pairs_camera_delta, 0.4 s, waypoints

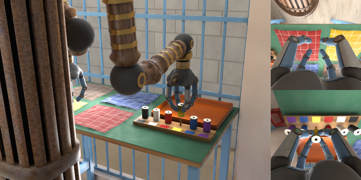R 202 74 1364, 2 94 33, -24 -32 92, 25, tips 0 -22 178, 22 0 179, 0 23 178, -22 0 178. L -308 42 1484, 2 94 33, -97 10 -23, 47, tips 0 33 178, 33 0 179, 0 -33 179, -34 0 179. Base. Camera 618, -2 -94 -33

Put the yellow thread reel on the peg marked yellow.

R: position x=+0 y=+4 z=+1 rotation rx=-0.1 ry=+0.2 rz=+0.3 grip=-15 thumb thumb_x=+0 thumb_y=+13 thumb_z=-7 index index_x=-19 index_y=-1 index_z=-11 middle middle_x=+1 middle_y=-18 middle_z=-10 ring ring_x=+17 ring_y=-1 ring_z=-9 | L: position x=+0 y=+0 z=+0 grip=+1 thumb thumb_x=+0 thumb_y=+0 thumb_z=+0 index index_x=+0 index_y=+0 index_z=+0 middle middle_x=+0 middle_y=+0 middle_z=+0 ring ring_x=+0 ring_y=+0 ring_z=+0 | base forward=+0 left=+1 turn_left=+0.0
